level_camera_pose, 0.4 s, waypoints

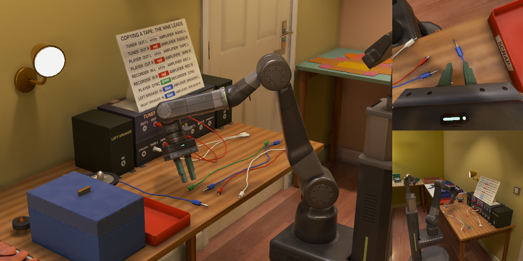R -30 863 1840, 30 87 -40, -80 0 -60, 23. Base. Camera 1738, 0 35 94, 100 1 0
R493716710530587460420500440023 B500500500

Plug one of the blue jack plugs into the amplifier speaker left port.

R496723701543586474450500414023
